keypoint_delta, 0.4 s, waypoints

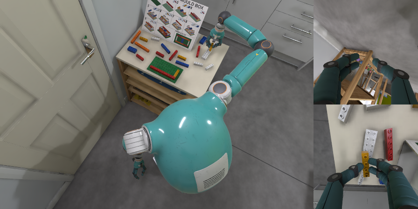R 405 997 894, -2 100 1, -92 -2 39, 9, tips 0 -13 144, 12 13 146, -12 13 146. L -106 1594 73, 5 66 -75, 79 43 44, 30, tips 0 24 146, 12 -23 147, -12 -23 147. Base. Camera 1828, 2 91 40, 100 -2 0

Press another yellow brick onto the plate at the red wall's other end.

R348499456487500502505500497t500524487i500480491m500480491 L500500500496498498504502502t500500499i500500500m500500500
